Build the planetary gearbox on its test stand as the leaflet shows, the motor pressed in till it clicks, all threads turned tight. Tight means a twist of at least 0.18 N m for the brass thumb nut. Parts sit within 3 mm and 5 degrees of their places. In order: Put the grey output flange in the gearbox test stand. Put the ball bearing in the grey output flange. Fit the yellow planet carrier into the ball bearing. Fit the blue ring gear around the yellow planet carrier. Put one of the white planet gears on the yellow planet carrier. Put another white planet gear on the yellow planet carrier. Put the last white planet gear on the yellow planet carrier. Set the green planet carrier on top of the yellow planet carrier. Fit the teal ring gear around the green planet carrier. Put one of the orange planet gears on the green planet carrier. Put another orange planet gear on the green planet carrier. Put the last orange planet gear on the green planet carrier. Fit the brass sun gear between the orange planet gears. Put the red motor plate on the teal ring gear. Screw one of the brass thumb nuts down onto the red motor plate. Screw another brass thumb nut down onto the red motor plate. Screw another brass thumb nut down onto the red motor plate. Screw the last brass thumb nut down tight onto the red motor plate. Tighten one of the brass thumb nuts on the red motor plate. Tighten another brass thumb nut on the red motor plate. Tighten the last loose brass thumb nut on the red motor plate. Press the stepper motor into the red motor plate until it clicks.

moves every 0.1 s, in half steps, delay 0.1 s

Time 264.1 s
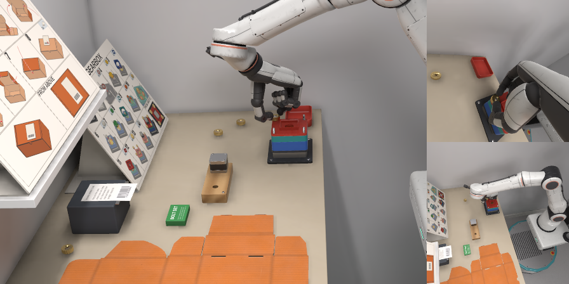C526 R526695679503600502588496547006t524546654i526584656m509563594r486559584l469558576e586594619

R498504501497616500500t502510496m500501497r500501497l500501498
R500504503498618501500
R500504503497616502500
R500504503497606502500
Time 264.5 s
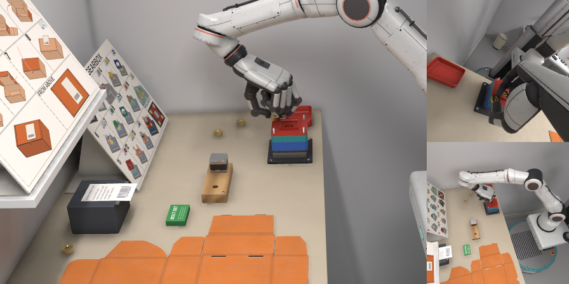C526 R525695678504600499593496463007t524546655i526584656m509564590r486560581l469559573e576608633

R502504503497596502500m500500499r499501499l500501499
R502502503498572501500t501505498i500496498r500501499
R503500500498534501500t501500500i500499500m500500501r500499500l500500501
R504498499498488504500t501499500i500501500m500500501r500499501l500499501
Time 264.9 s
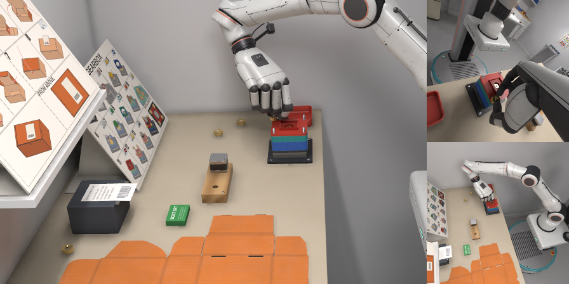C526 R525695679503600496548495412007t522546654i526584656m509564590r486561580l468560573e580611643

R504496499498446504500t501498500i500502500
R503494498501420502500t501497500i500503500
R502496496502402499500t500495500i499506500m500499503r500499503l501500502
R505496496502390499500t500498500m500499508r500498506l500500504
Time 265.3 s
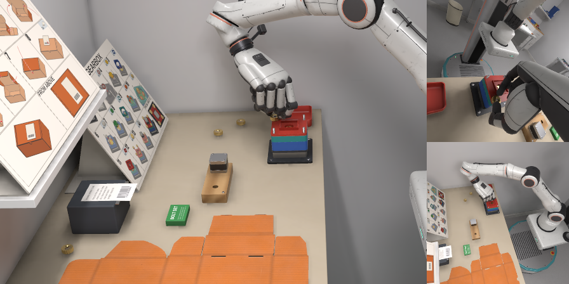C526 R525695679502600496573496431010t524544654i525586656m509564591r486560581l468559573e577610640

R505496496502384499500t500499500m500498510r500499505l502498507
R504496499503382498500t501501500m500499510r500497505l501499504
R503496500503384498500r500498505l502497505
R503496500503386498500l501498504
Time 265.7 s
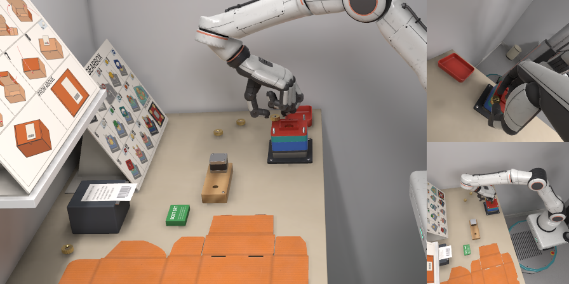C526 R526695679503600499600497509014t524541654i525591656m509562601r486557587l469557580e579601626

R503496500502390499500m500500502r500500503
R503496500503396500500r500501502l500500502
R503496500501398502500r500501502
R502498499501402502500r500501502
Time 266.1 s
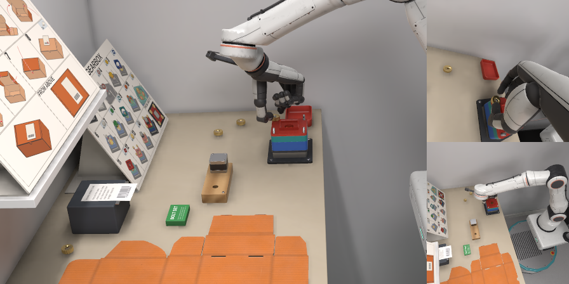C526 R526695680503600502560496580013t524542654i525591656m509562605r486556592l470555584e595588613

R503500500502406503500t500502500i500498500
R503502500502410503500t500505500i501495500
R500502500501412504500
R500500500501422504500i501495500
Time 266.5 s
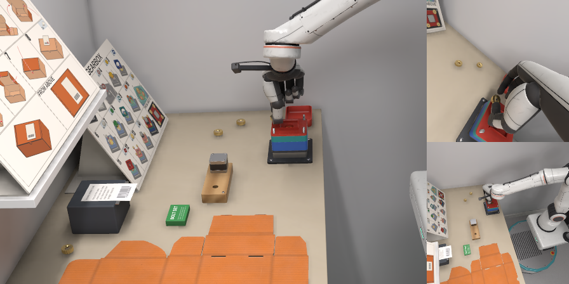C526 R526696680502600504493496600010t524544654i525589657m509562605r486557594l470556584e614581607

R503498500501456504500t500499500i500499500
R503498500500498503500t500501499i500498498m500500498r500501498l501500498
R502498499501544502500m500500496r500500496l501501497
R500498497501576502500t500503499i500496498m500500496r500500496l501500496
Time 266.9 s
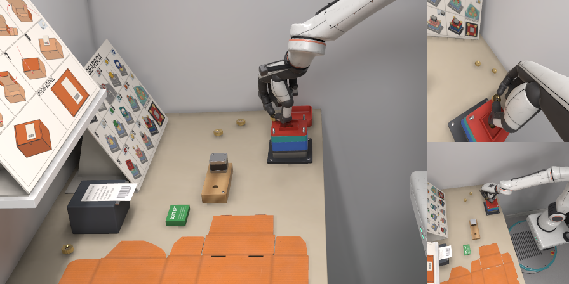C526 R526696680499600504461496592007t525546654i525586656m509562605r486557593l470556584e621580604

R500500497500588500500m500500496r500500496l500501497
R499500498499592498500t501504499i501496499m500500496r500501497l500501497
R499500498500594497500i501496499m500500496r500501497l500501497
R496502498500598497500t502506498i500496499m500500496r499501497l500501497
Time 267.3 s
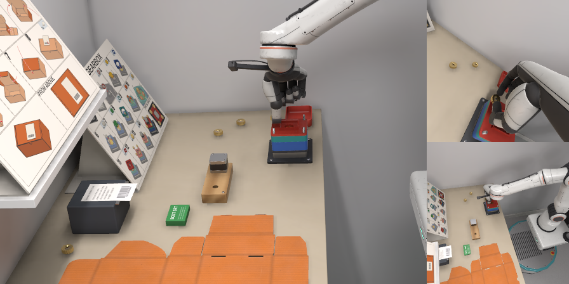C526 R527695680500600504521496598006t523546654i525584655m509562599r486557588l470557579e608583609

R498502497499602498500t502507497i500495498m500501497r499501497
R498502497498604497500t503508497i501494498m500501497r499501497l500501498
R497502500496604498500t502507497r500501498
R498502501497572500500t501503499i500497499m500499500r501500500
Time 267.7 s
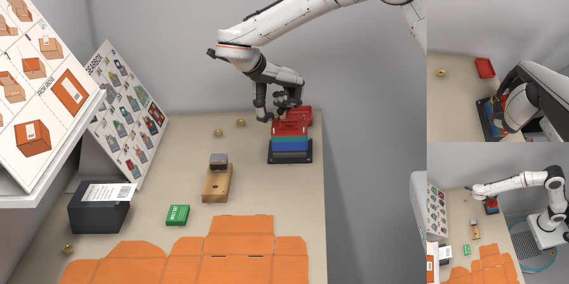C526 R527695679503600503583496556006t523546654i525585656m509563595r486558584l469558576e588593617

R498500501497530500500t501500500i500500499m500499502r500500502l500499501
Rt501499500i500501500
Rt501497500i500502500m500500501
Rt500497500i499503500
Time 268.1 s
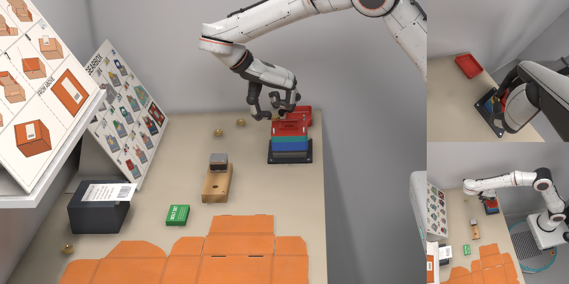C526 R526695679504600501596496526007t523546654i525585656m509562595r486558585l469558577e581599623

R503498500t500496500i499504500
Ri499504500m500500503r500499502l501500502
Rt501499500m500500506r500500503
R502494499m499500507r500501504l500500502
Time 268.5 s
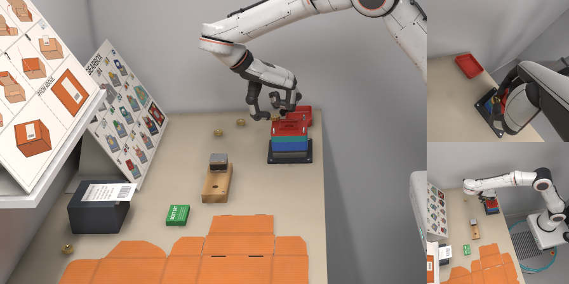C526 R526695679504600500596496526013t523542654i525590656m509562596r486558586l469557577e581599623

R502486499m499500506r500500503l500500502
R500476503t501500500r500500503l500500502
R494470512500498500500m500500502r500500503l500500502
R485472526500496500500i500501500r500500503l500500502
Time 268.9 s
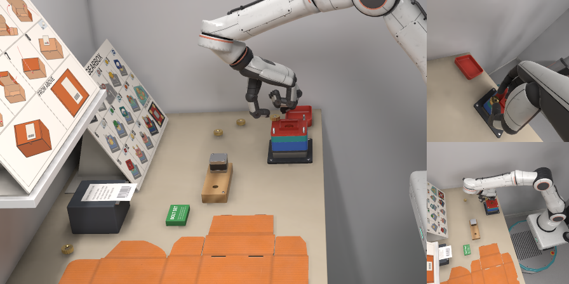C526 R526693679504600500596496527014t524541654i524592656m509561604r486558590l469557580e582598623

R473484548500494500500m500501501r500499502l501500502
R460496570501492502500
R446508591500490503500i500499500r500499501l501499501
R441518600500488503500i500499500l500499501
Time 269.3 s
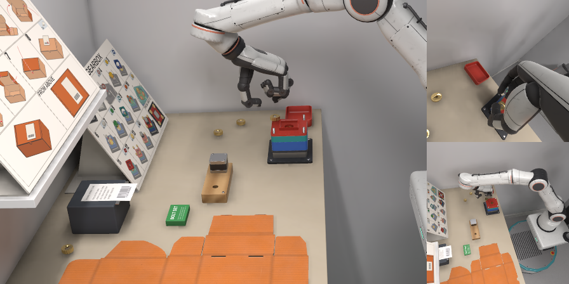C526 R520689689504600500595496531015t524541654i524593657m509562605r486558593l469557583e577603627

R445532597501486502500
R453542581502488503500l501499501
R465544559504492505500
R476540541504494505500
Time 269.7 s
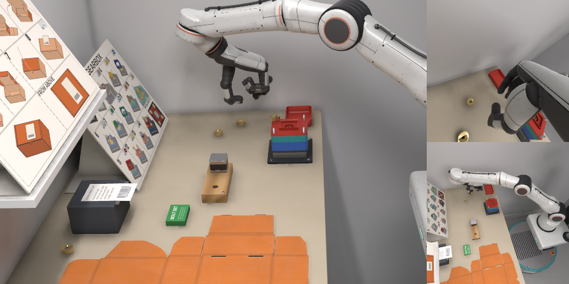C526 R508696708504600499592497539014t524541654i524592657m509562605r486557594l469556584e565623639

R487528522l500500501
R494518509502498503500
hold
hold
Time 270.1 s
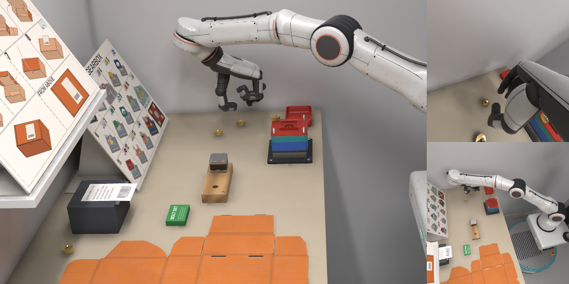C526 R504703714503600500591498541014t524541654i524592657m509562605r486557594l470556585e562632642

hold
hold
R500508503
R498518507
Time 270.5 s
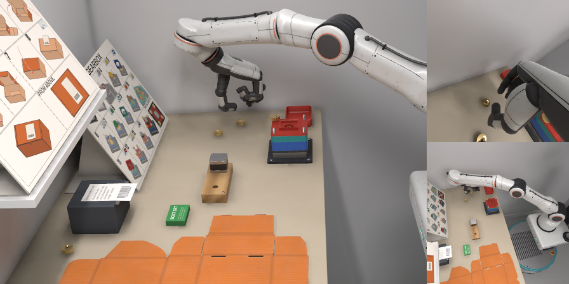C526 R504703714502600500591498541014t524541654i524592657m509562605r486557594l470556585e563631642

R498528507
R498532507
R498532504
R501528502
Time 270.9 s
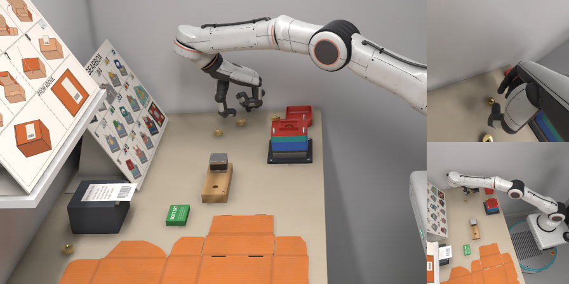C526 R503709716502600500591498541014t524541654i524592657m509562605r486557594l470556585e561636643

R502522499
R500512500
R502504499
hold
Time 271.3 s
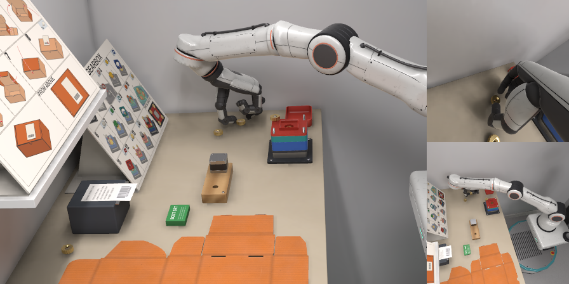C526 R503714717502600500591498541014t524541654i524592657m509562605r486557594l470556585e561637643

hold
Rt500502500i500497500
Rt500505500i500495500
Rt500504500i501495500
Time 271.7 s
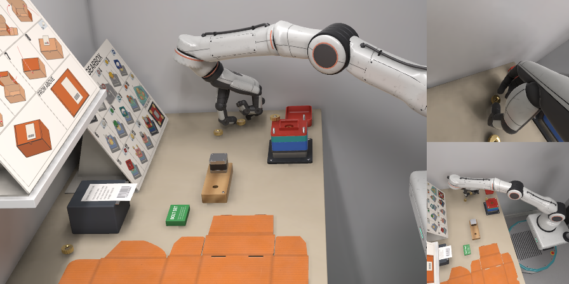C526 R503714717502600500591498541013t524542654i524591657m509562605r486557594l470556585e561637643

Rt500503500i501494499
Rt500502500i501494499
Rt500502500i500495500
Rt500498500i499500500
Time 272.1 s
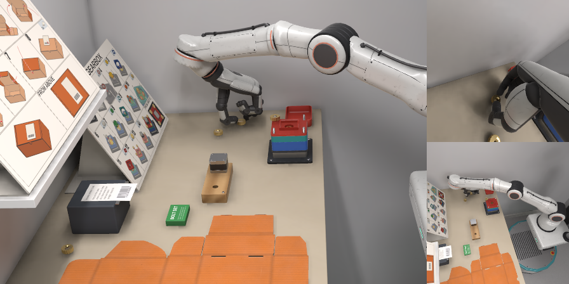C526 R503714717502600500591498541006t524546655i526585657m509562605r486557594l470556585e561637643

Rt500500499i500498499r500500499l501500499
Rt500503498i501496497m500500496r500500496l501500496
Rt500507498i501493497m500500495
Rr500500496l501501496
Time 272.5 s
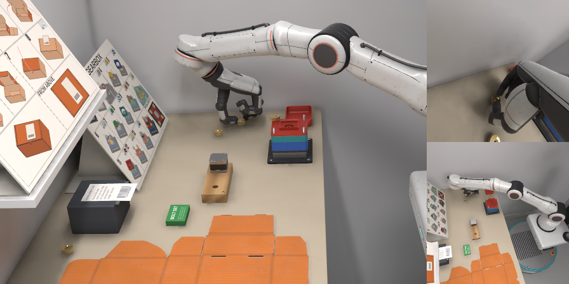C526 R503714717502600500591498541006t525545654i525585656m509562603r486557592l470556582e561637643

Rm500500496r500500496l501501496
Rm500500496r500500496
Rm500500496r500501496l500501497
Rm500500496r500501496l500501497
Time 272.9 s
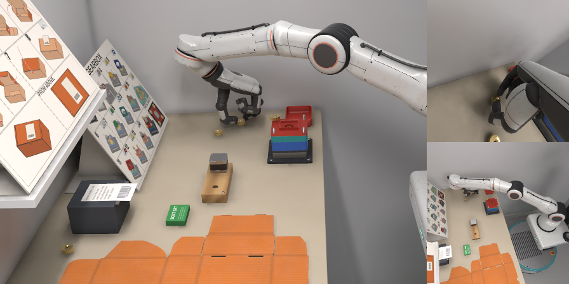C526 R503714717502600500591498541006t524546655i525585657m509562597r486557587l470557578e561637643

Rm500500496r500501496l500501497
Rm500500496r499501496l500501497
R502498499m500501496l500501497
R502490499m500501497r499502498
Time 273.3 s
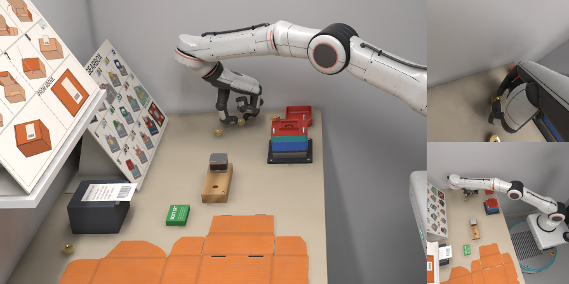C526 R503714717502600500591498541006t524546655i525585657m509562592r486558582l470558574e561637643

R503482498
R507466492500496500500
R513454488500494500500m500501499r500502499
R521444481500490500500
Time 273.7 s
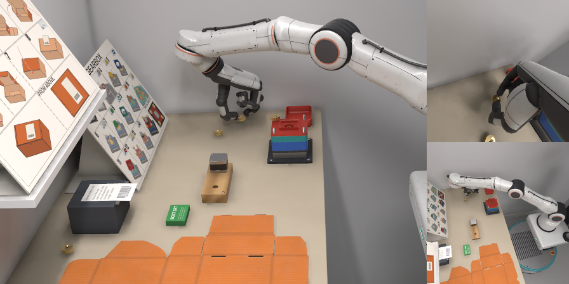C526 R504709716502600500590498543007t524546655i525585657m509563590r486559581l469559573e562634643

R529440473500488500500
R539438463500482500500
R548440454500478500500
R554448449500474500500
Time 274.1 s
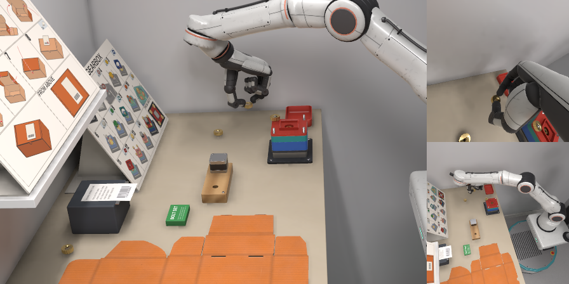C526 R511697710501600501585499553007t524546655i525585657m509564589r486561580l469559572e570616636

R559456445500472497500
R564464442500472497500
R569472435499468498500
R574478432499466498500
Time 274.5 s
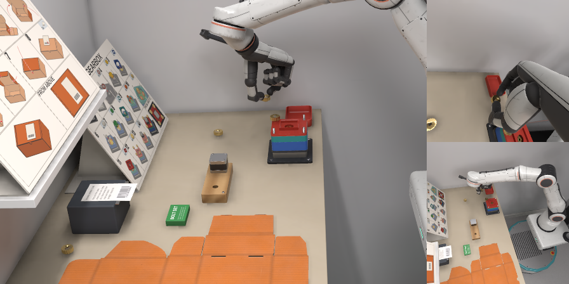C526 R523688698501600502571498571007t524546655i525585657m509564589r486561580l469559572e587595624

R575488430500466497500
R576500432500466497500
R565510440499472498500
R551516454499478498500
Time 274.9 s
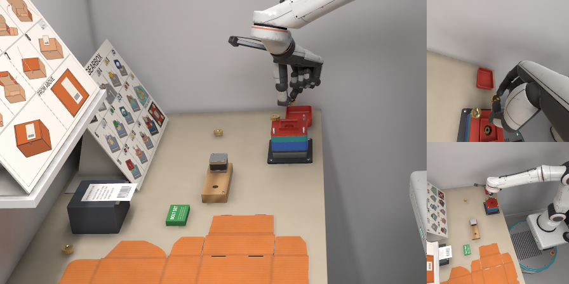C526 R539687683501600502549498587007t524546655i525585657m509564589r486561580l469559572e609583610

R531516471499486498500
R516512485499494498500
R508506494499498498500
hold
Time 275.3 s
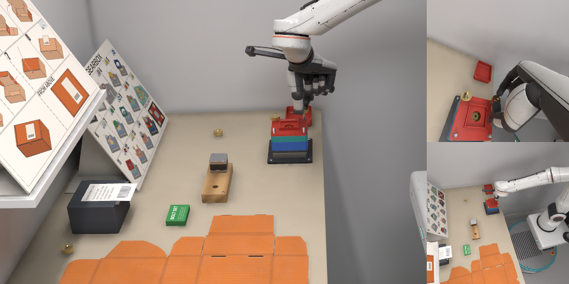C526 R545690678501600502541498591007t524546655i525585657m509564589r486561580l469559572e619580604

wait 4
R500500500
hold
hold
R500500500
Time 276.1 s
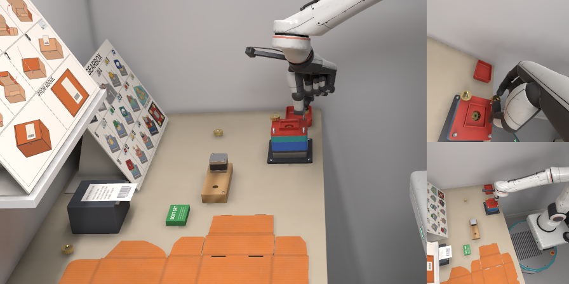C526 R545691678501600502541498591007t524546655i525585657m509564589r486561580l469559572e619580604

hold
R500504500
R500506500
R502506499
R502506499
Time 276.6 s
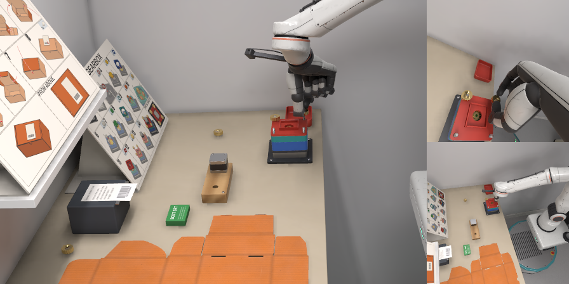C526 R545692678501600502541498591007t524546655i525584657m509564589r486561580l469559572e619580605

hold
hold
hold
R500500500t501509496i502492497
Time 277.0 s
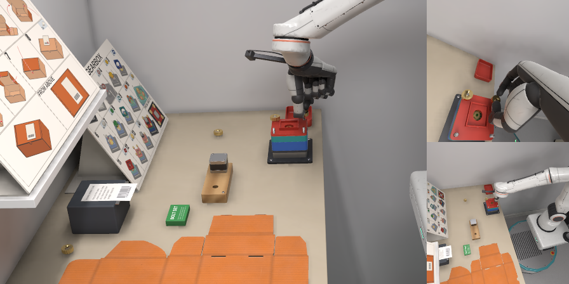C526 R545692678501600502541498591007t524546655i525585657m509564589r486561580l469559572e618580605

R500504500i502491496
R502506499t501510495
R502504499500506500500i501490496
R500504500502542499500
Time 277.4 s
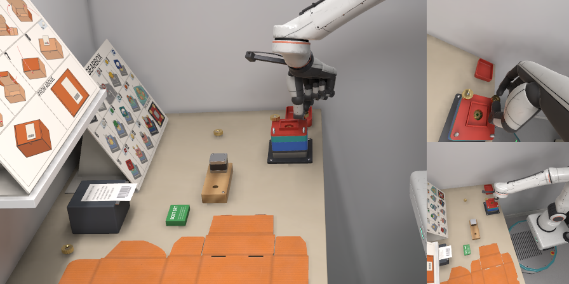C526 R545694678501600502542498591007t525546655i526585657m509564589r486561580l469559572e618580605

R499504498503582498500
R498504497502602496500
R499502498499604498500
R497502500497602500500
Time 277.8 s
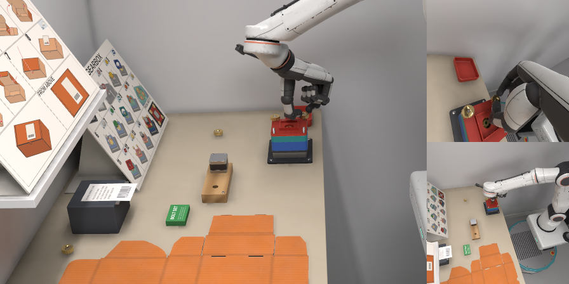C526 R545694677504600503586496551007t524546654i525584658m509564589r486561580l469559572e603585612

R497502500497604500500
R497502500498604501500
R498502501498602501500
R498502501498604501500
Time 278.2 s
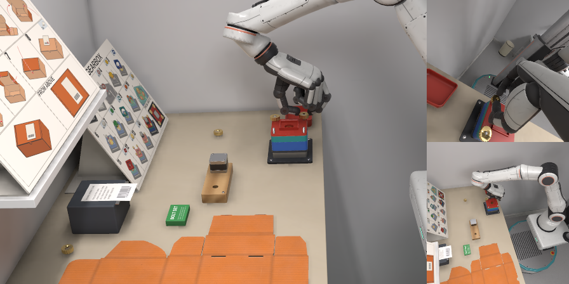C526 R544694676504600499597496476007t525546654i525584658m509564589r486561580l469559572e590594625

R498502501498604501500
R500502503498604501500
R500502503498596504500t500507497i501492496
R501502502498560504500t500503499i500497499
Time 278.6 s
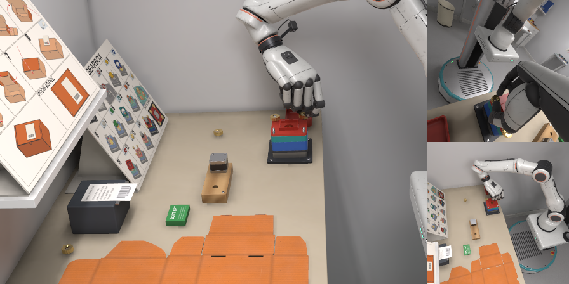C526 R544694677503600496552495415007t525546654i525585658m509564589r486561580l469559572e590599636

Rt500499500i500501500
hold
R502502499501500502500t500497500i499502500
Rt500497500i499503500
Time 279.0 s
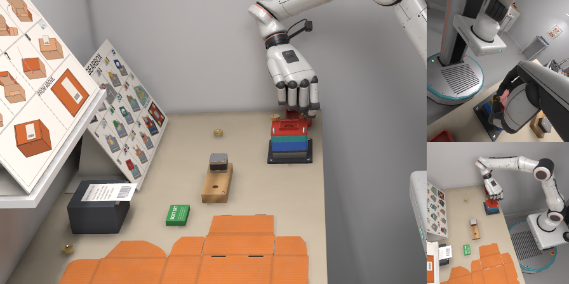C526 R543694677502600495537495407008t525545654i525585657m509564589r486561580l469559572e593598639

Rt500495500i499507500m500499503r500499502l500499502
Rt500498500m500499508r500498506l501496504
Ri500503499m500499508r500498505l501498507
Rm500500509r500498509l501499505
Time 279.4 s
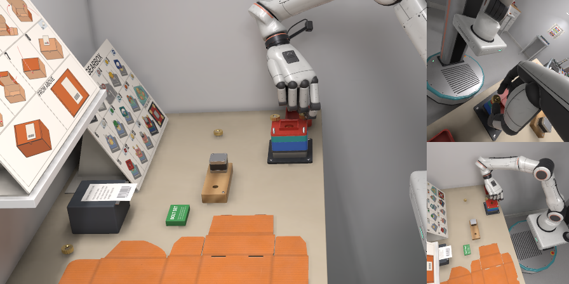C526 R543695677501600496537496407015t524541654i524592657m509563594r486559584l469556575e593598638

R502498499500492500500m500499508l500500503
R502496499500456500500m500499507r500499507l500500502
R503494498500416500500m500500503r500500503l500500502
R502494496500392500500m500500502r500500502l501500502
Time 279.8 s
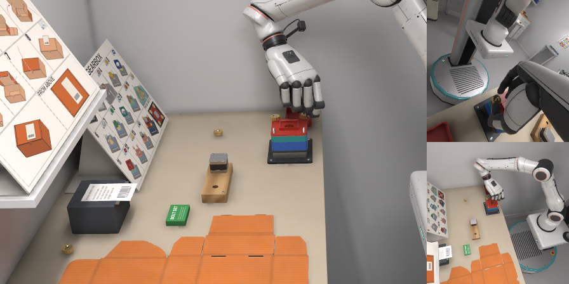C526 R544694677501600496557496418014t524541654i525592656m509562604r486557592l469556580e592598638

R502496496502384499500l501500502
R502498496503382498500l501500503
R503498498503382498500
R504496499503382498500
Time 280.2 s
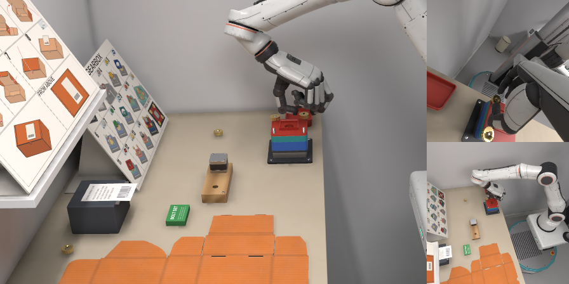C526 R544694677503600498600497491014t524541654i525592656m509562605r486557594l470556583e590594626

R506496501503384498500
R503496500502384499500
R503496500503388500500
R503498500503394500500
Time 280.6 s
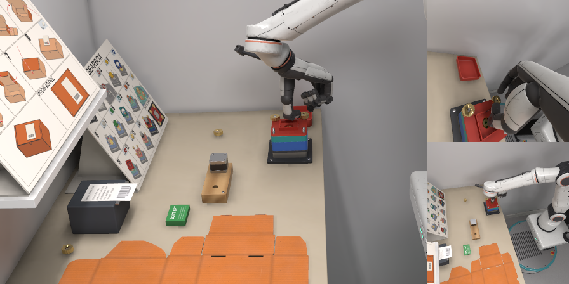C526 R545694678504600501571497571014t524541654i525592656m509562605r486557594l470556584e604585612

R502500499501400502500
R503500500502406503500t500504500i500496500
R503500500502412503500t500505500i500495500
R502502499502416503500i500495500
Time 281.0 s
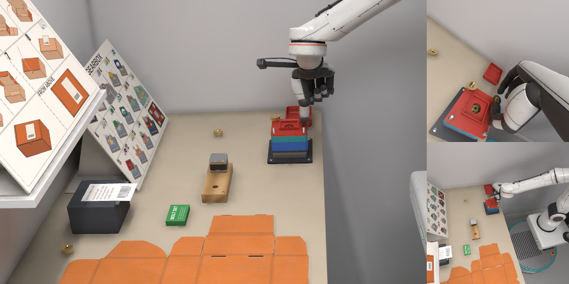C526 R545695678502600504504496600011t524543654i525590657m509562605r486557594l470556584e625580602

R500500500501432504500t500498500i501495500
R503498500501466504500t499499500i500499499
R501498502501508502500t500501499i501498498m500500497r500500498l500500498
R502500499501550502500m500500496r500500496l500500497
